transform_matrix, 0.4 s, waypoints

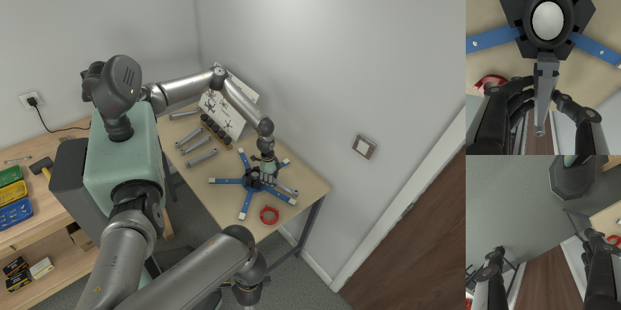R 307 -412 327, 0 0 -100, 10 100 0, 126, tips 0 -75 145, 23 74 147, 0 74 147, -23 74 147. L 587 116 95, 19 -12 -97, 76 65 7, 24, tips 0 21 144, 23 -22 146, 0 -21 146, -23 -20 146. Base. Camera 226 -628 1165, 15 65 -74, 97 -23 -1
right matrix: -0.995 0.098 -0.002 0.307 0.098 0.995 0.003 -0.412 0.002 0.003 -1.000 0.327; gripper: 0.126; thumb: 0.000 -0.075 0.145; index: 0.023 0.074 0.147; middle: 0.000 0.074 0.147; ring: -0.023 0.074 0.147
left matrix: -0.624 0.757 0.192 0.587 0.752 0.649 -0.116 0.116 -0.212 0.072 -0.975 0.095; gripper: 0.024; thumb: 0.000 0.021 0.144; index: 0.023 -0.022 0.146; middle: 0.000 -0.021 0.146; ring: -0.023 -0.020 0.146
base: 0.000 0.000 0.000

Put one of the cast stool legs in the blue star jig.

right matrix: -0.995 0.098 -0.002 0.307 0.098 0.995 0.003 -0.412 0.003 0.002 -1.000 0.327
left matrix: -0.624 0.757 0.193 0.586 0.752 0.649 -0.118 0.117 -0.215 0.071 -0.974 0.087; gripper: 0.009; thumb: 0.000 -0.006 0.132; index: 0.023 -0.002 0.139; middle: 0.000 -0.003 0.139; ring: -0.023 -0.004 0.140
